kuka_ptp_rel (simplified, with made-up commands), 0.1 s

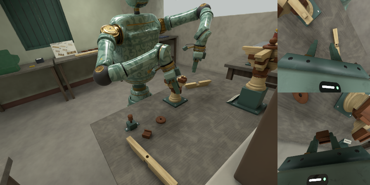R joints 61 43 -61 118 87 -103 66, 481 -148 174, 32 19 -93, -52 86 0, 37. L joints 114 31 -121 107 127 -76 116, 431 128 186, -11 -6 -99, -46 89 0, 40. Torso joints 326. Base. Camera 788 -666 510, -67 55 -50, 68 72 -11

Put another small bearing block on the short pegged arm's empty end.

R: PTP_REL {A1 1.22, A2 -0.42, A3 -0.18, A4 1.85, A5 2.53, A6 -0.80, A7 -1.17}
R: GRIP(27.2)
L: PTP_REL {A1 -1.34, A2 2.70, A3 -1.31, A4 0.10, A5 -1.67, A6 1.73, A7 0.88}
